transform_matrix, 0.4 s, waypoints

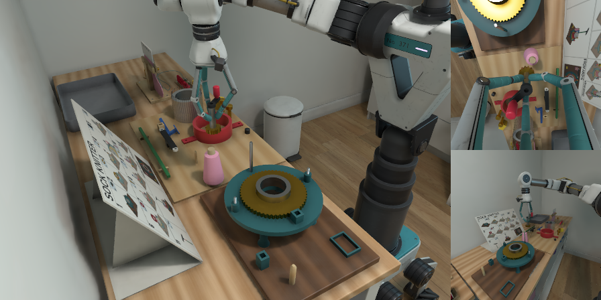R 502 -227 208, -1 -3 -100, 74 -67 1, 11, tips 0 -10 199, 11 6 199, -11 6 199. Base. Camera 863 452 648, -41 -70 -58, -85 53 -5
matrix: 0.672 0.740 -0.013 0.502 0.740 -0.672 -0.035 -0.227 -0.035 0.014 -0.999 0.208; gripper: 0.011; thumb: 0.000 -0.010 0.199; index: 0.011 0.006 0.199; middle: -0.011 0.006 0.199
base: 0.000 0.000 0.000

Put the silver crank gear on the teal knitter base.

matrix: 0.025 1.000 -0.015 0.475 0.997 -0.027 -0.076 -0.135 -0.076 -0.013 -0.997 0.261; gripper: 0.000; thumb: 0.000 0.000 0.195; index: -0.002 -0.001 0.193; middle: 0.003 -0.002 0.193
